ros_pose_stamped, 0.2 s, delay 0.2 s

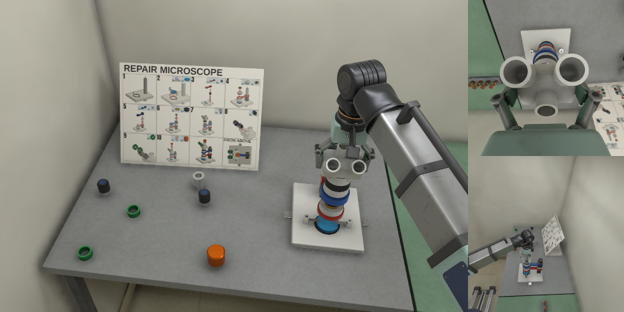R 325 -577 230, -1 0 -100, 100 0 -1, 90. Base. Camera 486 142 891, 9 -73 -67, -99 -12 1
pose: {position: {x: 0.3251, y: -0.5769, z: 0.2295}, orientation: {x: -0.708, y: -0.706, z: 0.001, w: 0.005}}
gripper: {position: 0.0895}
base: {forward: 0.0000, left: 0.0000, turn_left: 0.000}

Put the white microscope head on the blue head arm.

pose: {position: {x: 0.3248, y: -0.5769, z: 0.2271}, orientation: {x: -0.709, y: -0.706, z: 0.002, w: 0.001}}
gripper: {position: 0.0797}
